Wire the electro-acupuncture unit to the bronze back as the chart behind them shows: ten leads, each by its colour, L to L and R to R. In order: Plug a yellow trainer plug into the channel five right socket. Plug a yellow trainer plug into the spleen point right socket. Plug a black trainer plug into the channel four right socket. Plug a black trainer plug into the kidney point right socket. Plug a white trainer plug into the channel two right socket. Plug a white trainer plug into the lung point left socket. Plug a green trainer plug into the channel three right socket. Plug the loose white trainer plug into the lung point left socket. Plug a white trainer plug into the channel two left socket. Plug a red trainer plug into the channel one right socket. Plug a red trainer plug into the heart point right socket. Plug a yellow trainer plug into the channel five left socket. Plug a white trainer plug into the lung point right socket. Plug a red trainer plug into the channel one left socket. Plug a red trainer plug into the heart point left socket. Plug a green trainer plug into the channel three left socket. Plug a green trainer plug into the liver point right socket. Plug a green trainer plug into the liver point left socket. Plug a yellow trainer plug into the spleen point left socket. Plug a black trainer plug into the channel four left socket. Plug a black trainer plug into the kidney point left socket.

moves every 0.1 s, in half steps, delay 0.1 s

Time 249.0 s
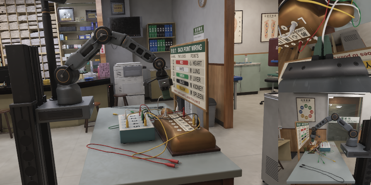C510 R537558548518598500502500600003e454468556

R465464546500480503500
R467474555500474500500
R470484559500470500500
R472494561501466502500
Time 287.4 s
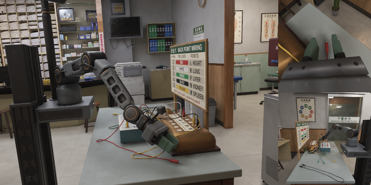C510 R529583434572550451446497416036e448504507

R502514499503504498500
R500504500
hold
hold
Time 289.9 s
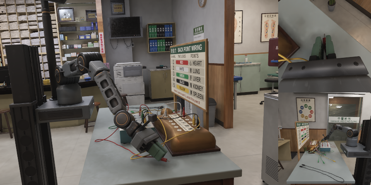C510 R515587428567556452449487415011e444504503

R377434519479462545500
R396426546479456545500
R427424568479452545500
R452428581477448541500
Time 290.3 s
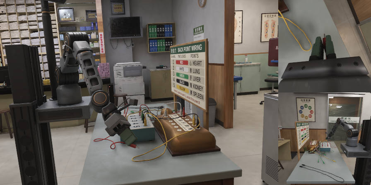C510 R491572434559569459483461410011e431481504

R474434587476446537500
R491440589476444534500
R507446586475442533500
R519454582472442530500
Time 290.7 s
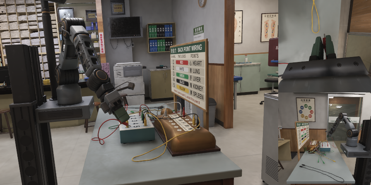C510 R486558452553578468531446422011e425463518

R531460578471442525500
R538464574470442524500
R546468571470442524500
R552474569469442522500
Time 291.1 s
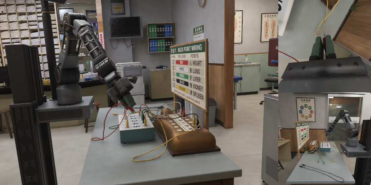C510 R492550469551582472569442456011e424455530

R558480566469442519500
R562484568469442519500
R565488569468442518500
R567494572468440518500
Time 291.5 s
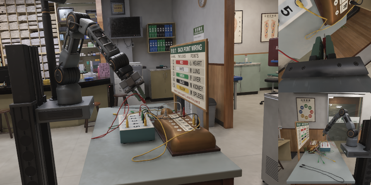C510 R505546484549583474586450504011e427453537

R570504575470440516500
R571512577468442515500
R569522578468442515500
R565534576470442516500
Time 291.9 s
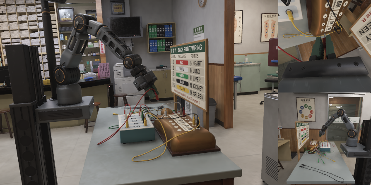C510 R520547500550583475579468552010e434455542

R553554563471446518500
R541568549472452520500
R524566530480464516500
R510554515487478513500
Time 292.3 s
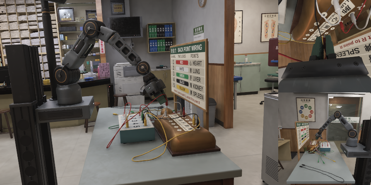C510 R531559512547585476555493583010e445462545

R502538506493486508500
R501526502497492505500
R500514500
hold
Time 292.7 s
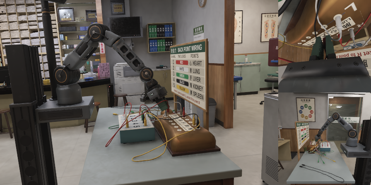C510 R532567514544586476548500588010e450467545

hold
hold
R498512501
R498522501
R500524503
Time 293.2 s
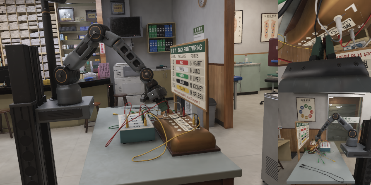C510 R532568514544586476548500588010e451467545

R501518502
R500514500
R500514500
R500510500
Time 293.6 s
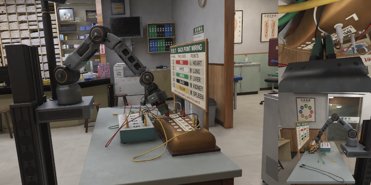C510 R532572514545586476548500588010e453470544

hold
hold
R498516501
R498526501
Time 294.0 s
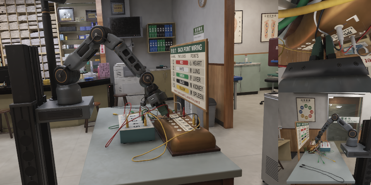C510 R532573514545586476548500588010e453470544

R500530500
R500532500
R500530500
R497522500
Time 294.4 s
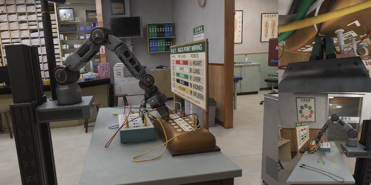C510 R532576514546586476548499588010e454472544

R497516500
R497512500
R497510500
hold
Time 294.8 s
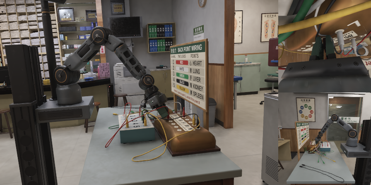C510 R532576514546586476548499588010e454472544

hold
R498504501
R498498501
R498496501
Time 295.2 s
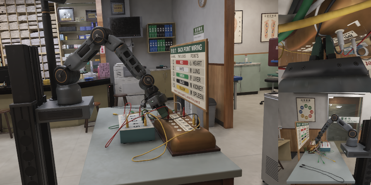C510 R532576514545586476548499588010e454472544

hold
hold
R499498498
R499500498500500500512
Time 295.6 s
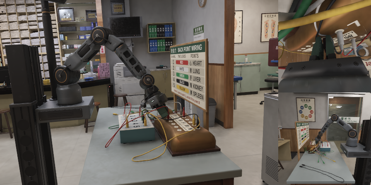C510 R532576514544586476548500588010e454471544

hold
hold
hold
hold
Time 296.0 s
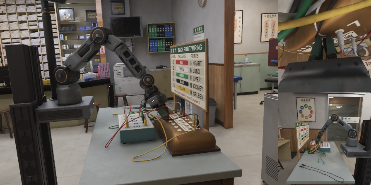C510 R532576514544587476548499588017e454471544

hold
R501498502
R494482505
R486466508
R477448513
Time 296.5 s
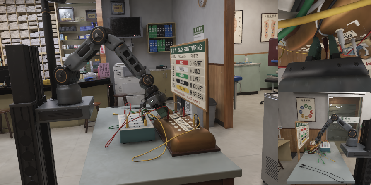C510 R531574514544587476548500588022e453470544

R471434518500500500514
R468428528507508499500
R469434545517518502500
R468452579529526508500
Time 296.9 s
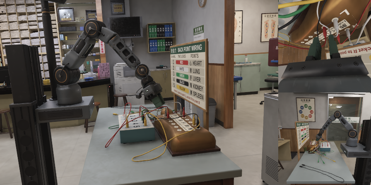C510 R525561518544587477550498587024e444460548

R467470613538526513500
R466486631545524518500
R467500636547520521500
R467510639549518523500
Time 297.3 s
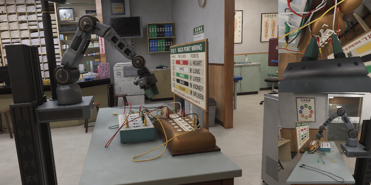C510 R518553540534594494566481573036e436454555

R467516639550516524500
R468522637551514529500
R469528634552512533500
R469532634552512533500
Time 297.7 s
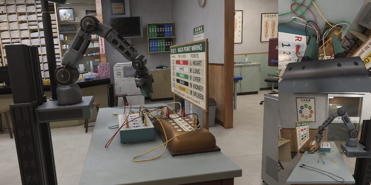C510 R511556570517595525578471556036e438454561

R470538633551512536500
R472546629551514539500
R473554624551516539500
R474566612548520538500
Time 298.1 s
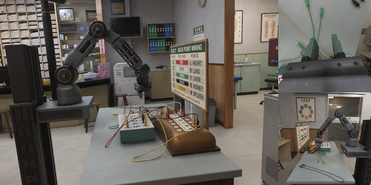C510 R505564599497582558590476538036e448462566

R479574596544520539500
R487572567535520534500
R493564539526518526500
R496548518515514516500
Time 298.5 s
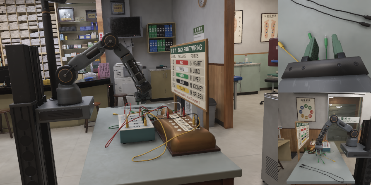C510 R501579619488558581598493519036e462479572

R499532506509508508500
hold
R500504500
hold
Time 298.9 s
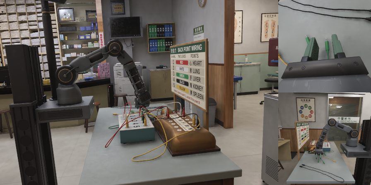C510 R500586621489550586599500513036e466487573

hold
R500512500500500500489
R500522500
R503524500
R502522499
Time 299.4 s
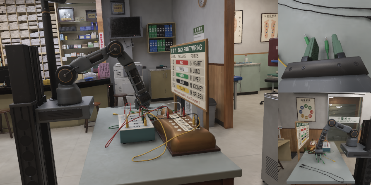C510 R500589622489550586599500513036e467489573

R499522498
R500518500
R500510500
R500504500
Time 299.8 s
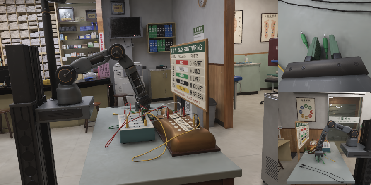C510 R500593622489550586599500513025e469493573

hold
R500502500498502501475
hold
hold
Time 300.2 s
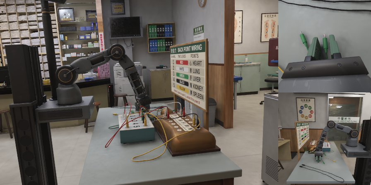C510 R500593622490550586599500512025e469493573

hold
hold
hold
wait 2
R496484498500498500500
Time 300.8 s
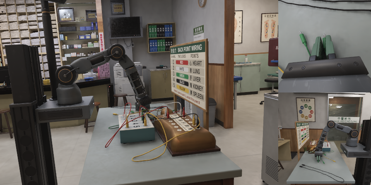C510 R501593621490550586599500512011e469493573

R492464493499498496500
R483438475498496484500
R472422456495494468500
R469416438491490453500
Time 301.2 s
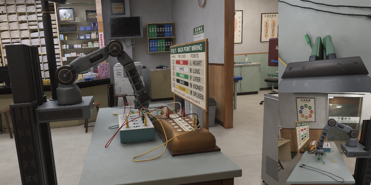C510 R499586619491552585599495513011e465485571

R473418427488488443500
R480428417484488438500
R484440408479488438500
R486450399473490440500
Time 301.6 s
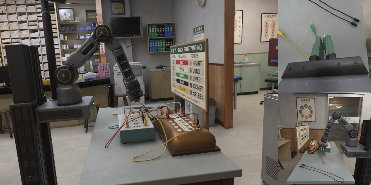C510 R493569604508559580588458522011e450464563

R490456393470490442500
R490462388467492445500
R490466385461492447500
R490466385456492451500
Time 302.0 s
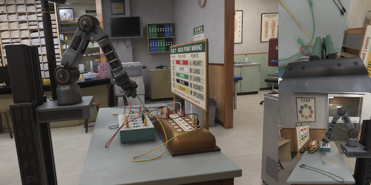C510 R490559581531567567561431540011e433452555

R490466385453492453500
R489468386448490457500
R487470388445490462500
R486474389442488469500
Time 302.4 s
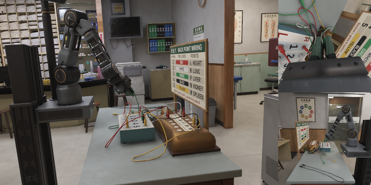C510 R487552556553572546533433567011e418446553

R483480386440486476500
R481498380436484484500
R480518378438480493500
R480550394445474505500
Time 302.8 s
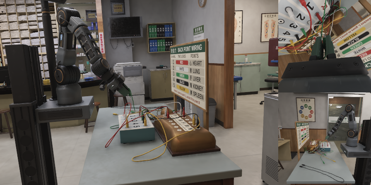C510 R483548531563575519514465593010e410444552

R481576418456470515500
R486578453470474516500
R491564482483478514500
R495544497492486509500
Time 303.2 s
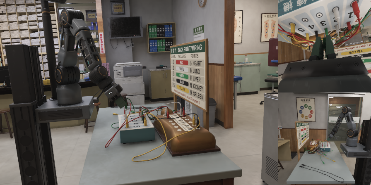C510 R479562513555583505496497600010e419448542

R498528501498492507500
R498514501498496504500
hold
R500500500500500500500
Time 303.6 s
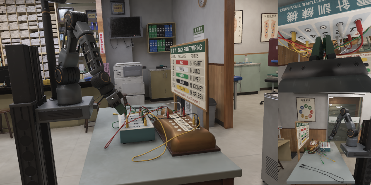C510 R479568513550586506488500599010e423451538

hold
hold
R502512499
R500522497
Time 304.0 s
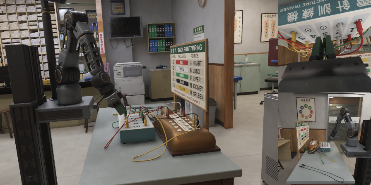C510 R479569513550586506488500599010e423451538

R500522497
R500518500
R500516500
R500514500
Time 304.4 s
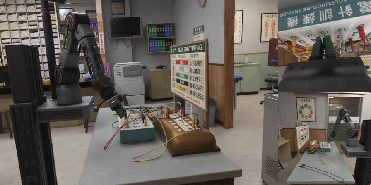C510 R479573513550586506488500599010e426454535

R500508500
hold
hold
R500514500
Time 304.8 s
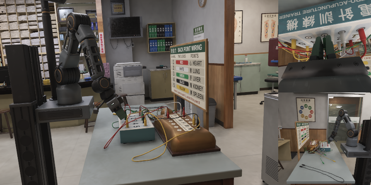C510 R479574513551586506488500599010e427455534

R500524500
R500526500
R498528501
R498520501
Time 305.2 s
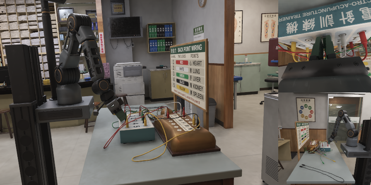C510 R479577513552585506488500599011e429456532

R498518501
R498508501
R498498501
R498496501
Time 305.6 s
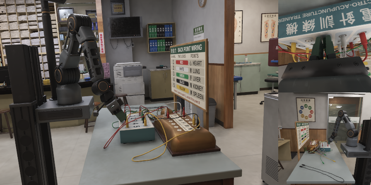C510 R479577513552585506488500599011e429456532

hold
hold
R500498500
R500500500500500500511
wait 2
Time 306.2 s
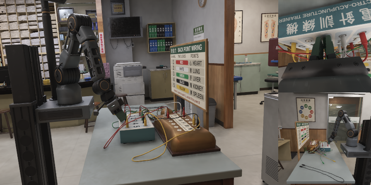C510 R479577513550586506488500599011e429456532

hold
hold
hold
R497498500
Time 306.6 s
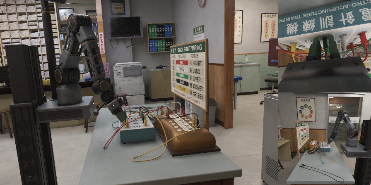C510 R479577513550586506488500599022e429456532

R492484499
R483466498
R473446496
R469434496502500499514
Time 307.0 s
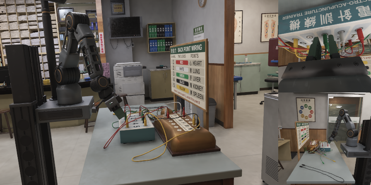C510 R476572512550586506488500599022e426454534

R474422506509506495500
R485418520519514492500
R503424552537518496500
R516438582555514505500
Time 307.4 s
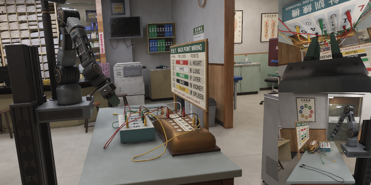C510 R471555515554583511495490599033e412446545

R523460597561508518500
R524480601558502531500
R523496599551496541500
R522506595546492548500
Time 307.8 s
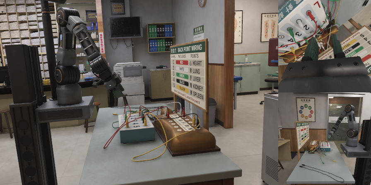C510 R476547536542580543505451587036e410444551

R520516589536488555500
R519522585527486560500
R518530580518486562500
R516536574510486564500
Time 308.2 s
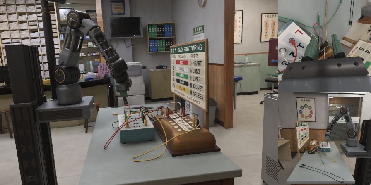C510 R480551555503577564523437575036e425449548

R513544568500486564500
R513552564491486563500
R513562558483486562500
R511570550478488559500
